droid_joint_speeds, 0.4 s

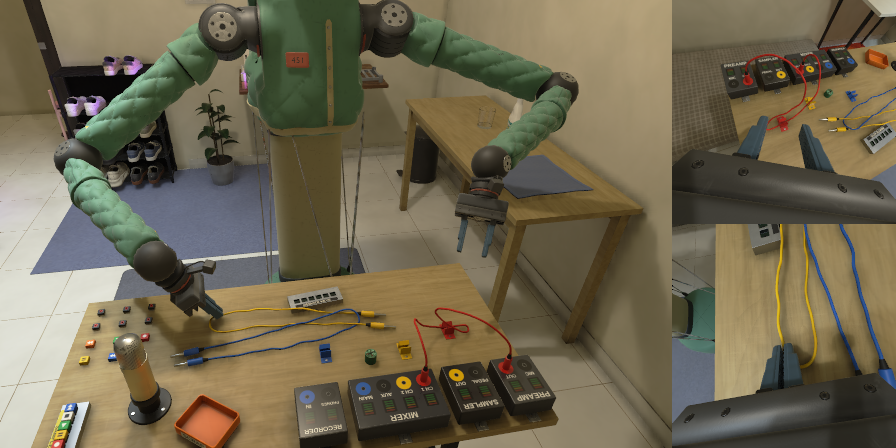R joints 26 55 -44 103 -96 73 -67, 660 -307 28, -6 50 -87, 99 12 0, 3. L joints 46 67 -63 121 -132 45 30, 731 289 201, 61 -36 -71, -50 -87 0, 44. Torso joints 777. Base. Camera 1482 -157 817, -82 14 -56, 17 99 1

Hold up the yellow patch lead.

[0.07, 0.20, 0.12, 0.07, 0.23, 0.13, -0.04, 1.00, 0.00, 0.00, 0.00, 0.00, 0.00, 0.00, 0.00, 0.60, 0.000, 0.000, 0.000, 0.000]
